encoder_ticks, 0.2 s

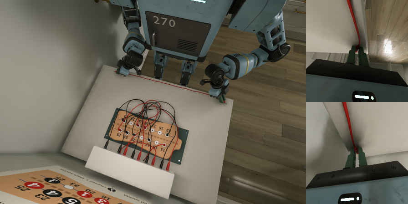R joints -19 11 -20 128 -40 -107 94, 188 -318 16, 10 -64 -77, 99 15 0, 10. L joints -11 44 -39 134 -14 -107 114, 187 339 16, 24 54 -80, -91 41 0, 11. Torso joints 519. Base. Camera 579 85 836, -30 -14 -94, -31 95 -5
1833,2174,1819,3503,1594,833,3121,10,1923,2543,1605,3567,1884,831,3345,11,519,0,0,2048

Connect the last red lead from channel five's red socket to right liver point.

1843,2168,1821,3514,1589,830,3090,0,1934,2533,1612,3580,1887,811,3341,0,519,0,0,2048
